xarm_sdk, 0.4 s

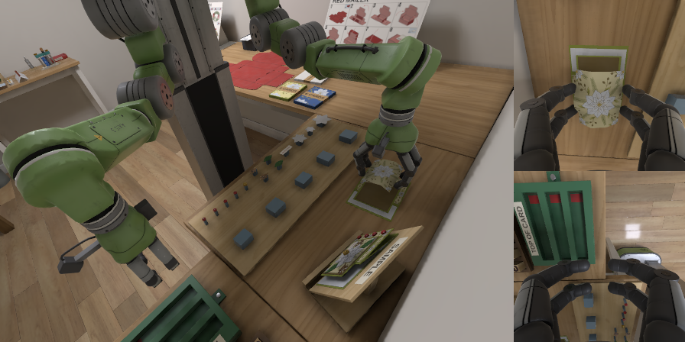R 388 -455 909, 0 3 -100, -100 -1 0, 22, tips 18 -19 131, 18 19 130, -18 19 131, -18 -19 130. L 587 31 861, 0 0 -100, -100 -8 0, 65, tips 18 40 147, 18 -40 146, -18 -40 147, -18 40 146. Base. Camera 731 -429 1312, -60 43 -67, 70 69 -18
right.set_servo_cartesian([388.4, -454.5, 909.5, -180.0, 2.0, -89.7])
right.set_gripper_position(150)
right.move_thumb(18.4, -19.3, 130.7)
right.move_index(18.4, 18.9, 130.4)
right.move_middle(-18.4, 19.4, 130.9)
right.move_ring(-18.4, -18.9, 130.2)
left.set_servo_cartesian([587.2, 31.1, 860.9, 180.0, -0.3, -85.2])
left.set_gripper_position(435)
left.move_thumb(18.3, 40.1, 146.6)
left.move_index(18.4, -40.4, 146.5)
left.move_middle(-18.4, -40.5, 146.7)
left.move_ring(-18.4, 40.3, 146.3)
base.move(0.0, 0.0, 0.0)

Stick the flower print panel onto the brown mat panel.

right.set_servo_cartesian([388.3, -455.1, 909.2, -180.0, 2.0, -89.7])
right.set_gripper_position(147)
right.move_thumb(18.4, -20.0, 130.9)
right.move_index(18.4, 19.1, 130.4)
right.move_middle(-18.4, 19.4, 130.1)
right.move_ring(-18.4, -18.9, 130.1)
left.set_servo_cartesian([589.0, 34.3, 860.6, 180.1, 0.0, -85.2])
left.set_gripper_position(429)
left.move_thumb(18.3, 39.8, 146.6)
left.move_middle(-18.4, -40.4, 146.7)
left.move_ring(-18.4, 40.4, 146.3)
base.move(0.1, 0.1, 0.0)
